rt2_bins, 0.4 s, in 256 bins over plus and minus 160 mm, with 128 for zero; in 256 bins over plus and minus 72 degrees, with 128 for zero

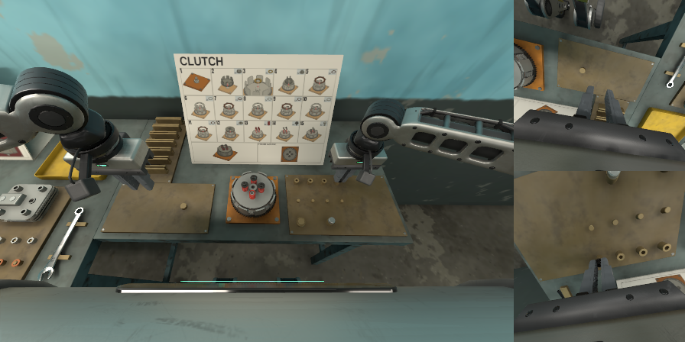R 380 -237 36, 0 0 -100, 1 100 0, 8. L 306 250 133, 0 0 -100, 1 100 0, 22. Base. Head 0 57. Camera 110 0 490, 54 0 -84, 0 -100 0

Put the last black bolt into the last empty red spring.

0 126 135 152 128 128 191 254 128 128 128 128 128 128 205 128 128 128 128 128
